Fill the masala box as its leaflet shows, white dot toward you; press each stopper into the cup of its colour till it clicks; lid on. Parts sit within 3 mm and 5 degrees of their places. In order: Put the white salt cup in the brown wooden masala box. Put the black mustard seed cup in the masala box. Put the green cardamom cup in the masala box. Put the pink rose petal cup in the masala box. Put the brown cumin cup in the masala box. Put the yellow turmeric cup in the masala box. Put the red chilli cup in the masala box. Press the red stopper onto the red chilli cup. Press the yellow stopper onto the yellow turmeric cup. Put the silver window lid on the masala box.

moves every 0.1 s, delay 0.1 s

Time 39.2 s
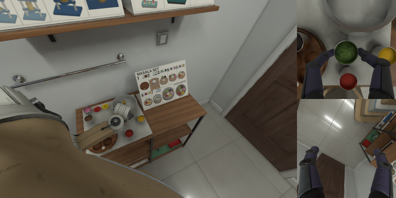C549 R624572237500600500416500554126t500426646i500574647e610484185 L458666349484593533589500545048t500532646i500467646e422606283 E533549

L470482491499484500500
L468492491499483500500
L468497491499482500500
L467498492500482500500
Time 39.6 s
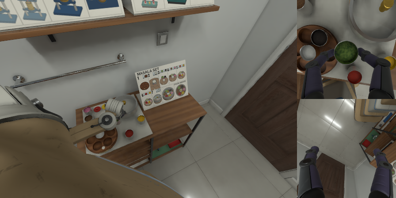C549 R624572237500600500416500554126t500426646i500574647e611484185 L446660345477593528577500564048t500532646i500467646e413602284 E533549

L468499491500483501500
L468499491500483501500
L468499492500483501500
L468500491500482500500
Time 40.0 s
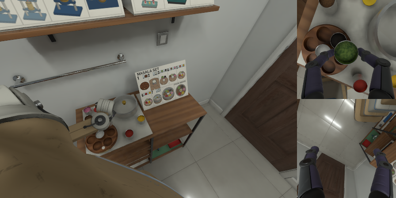C549 R624572237500600500416500554126t500426646i500574647e611484185 L432660341471593521557500582048t500532646i500467646e408600281 E533549

L468500491500482500500
L469499491500483501500
L471501492500485501500
L476503494500487501500
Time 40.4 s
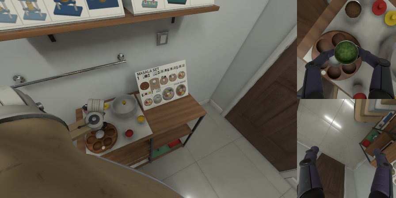C549 R624572237500600500416500554126t500426646i500574647e611484185 L418660337467593513534499594048t500532646i500467646e407600277 E533549

L483505495500491501500
L490506497500495500500
L496504499
hold
